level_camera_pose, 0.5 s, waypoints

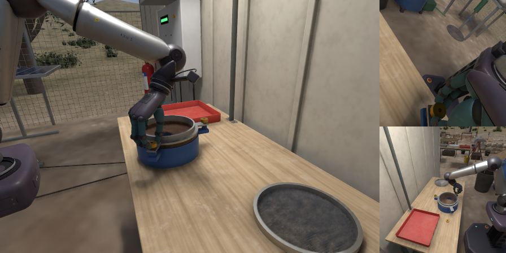R -116 259 521, 0 100 0, -68 0 -74, 20, tips 15 28 124, 24 63 125, 6 62 125, -10 40 64, -21 39 57. Base. Camera 1162, -2 39 92, 100 4 0
R471565380500600500432500426020t500500500i500500500m500500500r500500500l500500500 B500500500

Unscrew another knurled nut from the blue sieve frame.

R471565380501600500492500400004t501514496i499494498m500492497r500500494l500500496
